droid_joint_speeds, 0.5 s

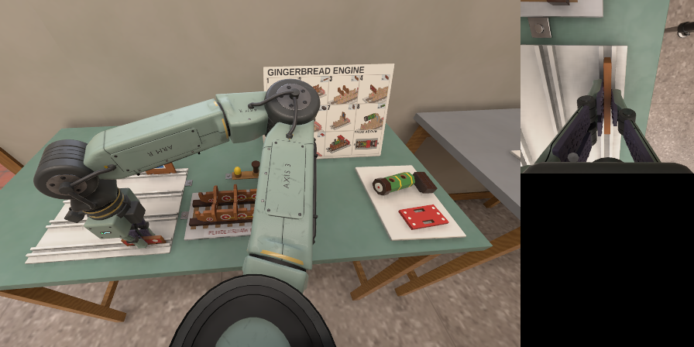R joints 20 106 -82 130 -72 86 21, 467 261 33, 0 0 -100, -100 0 0, 8. Torso joints 618. Base. Head -5 48. Camera 235 -7 500, 67 -6 -74, -8 -100 0

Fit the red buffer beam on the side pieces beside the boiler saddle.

[0.01, 0.04, 0.08, -0.03, 0.08, 0.05, -0.02, 0.93, 0.000, 0.000, 0.000, 0.000, 0.00, 0.00]
